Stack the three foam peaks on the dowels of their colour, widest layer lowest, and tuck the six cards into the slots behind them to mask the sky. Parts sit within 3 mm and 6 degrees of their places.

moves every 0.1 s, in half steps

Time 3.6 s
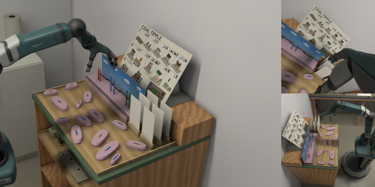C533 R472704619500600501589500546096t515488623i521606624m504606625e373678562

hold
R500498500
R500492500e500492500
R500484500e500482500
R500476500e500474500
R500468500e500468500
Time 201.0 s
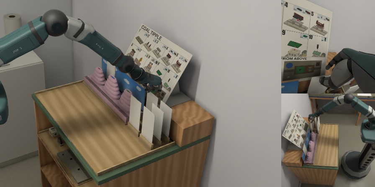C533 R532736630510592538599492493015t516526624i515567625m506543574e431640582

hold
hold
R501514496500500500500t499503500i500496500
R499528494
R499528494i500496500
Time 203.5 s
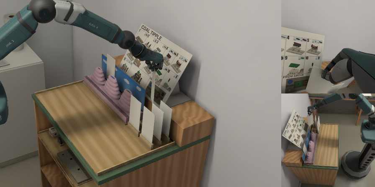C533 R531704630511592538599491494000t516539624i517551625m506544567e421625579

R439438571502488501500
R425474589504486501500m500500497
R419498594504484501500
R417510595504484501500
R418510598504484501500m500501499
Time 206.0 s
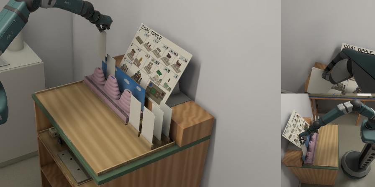C533 R465703719485587547591493541000t514539624i517551625m506545563e401630611

R509542507499502502500
R513562510498502503500
R514572511498502503500
R514576511
R513572510499500502500
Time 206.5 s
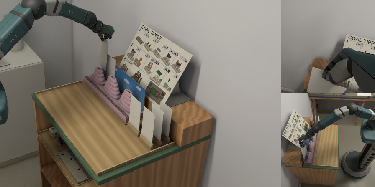C533 R468719721484587546592496540000t514539624i517551625m506545563e405640616

R508562506
R506544502t504510497
R503524500500500500500
R501510498
R500506500
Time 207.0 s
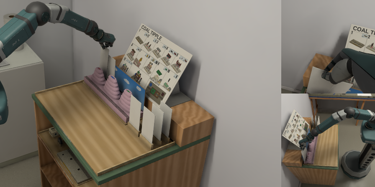C533 R469729722484588545592497540000t515539624i517551625m506545563e407647619

hold
hold
hold
hold
R502502494
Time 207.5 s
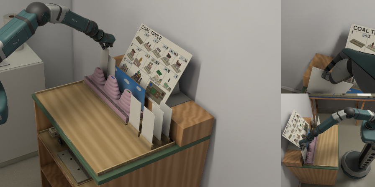C533 R469730722484588545592497540000t515539624i517551625m506545563e407647619

R503502492500502500500
R502502494
hold
hold
hold
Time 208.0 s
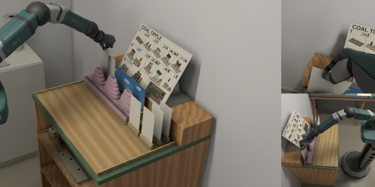C533 R469730721484588545592497539000t515539624i517551625m506545563e407647619

hold
hold
hold
hold
R502500501
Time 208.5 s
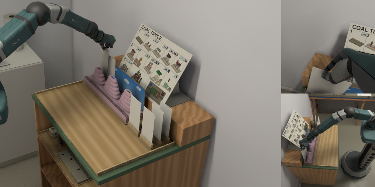C533 R469730721484588545592497539000t515539624i517551625m506545563e407647619

hold
R500500500
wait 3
R500500500
R500502500
hold
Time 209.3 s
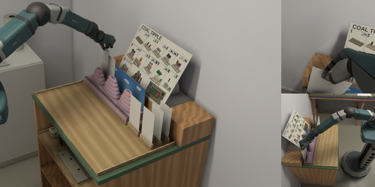C533 R470731721484588545592497539000t515539624i517551625m506545563e407647619

R500502500
R502502497
R503502492
hold
R501500498
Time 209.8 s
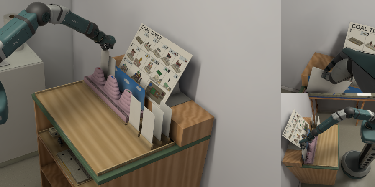C533 R470731721484588545592497539000t515539624i517551625m506545563e408647619

hold
hold
R500508500
R499516502
R494514508496494499500
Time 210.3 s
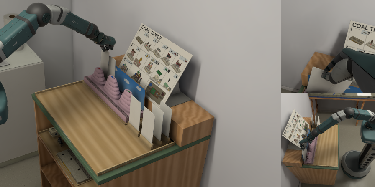C533 R470733721484588545592497539000t515539624i517551625m506545563e408648619

R492510514491490495500
R490512515488486493500
R490516515488484493500
R490518513489486494500
R491516511491488495500
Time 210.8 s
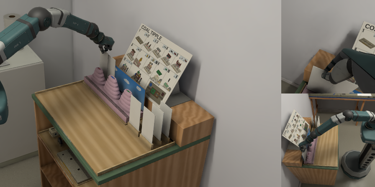C533 R468737724484593534586497550000t515539624i517551625m506545563e408654622

R495514506
R499512502498498499500
hold
hold
hold
hold
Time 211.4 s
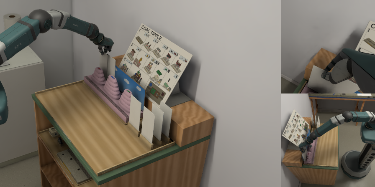C533 R467739725484594531585497553000t515539624i517551625m506545563e408657623

hold
Rt502505498i501495498
R499500502t500501500i500499500
Rt500498500i500502500
R500500500t500496500i499504500
Rt500490500i498513500m500500502
R501494498t500489500i498514500m500497504
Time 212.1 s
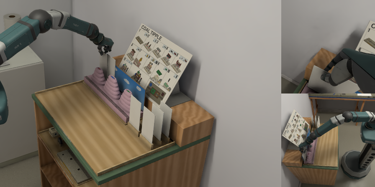C533 R467739725484594531585497553004t515532624i516559625m506545564e408657623

R501468496t500494500i499510500m500499507
R507446485i500503500m500500504
R523456445498504499500m500500503
R541482403495508496500m500500502
R551496383495510496500m500500502
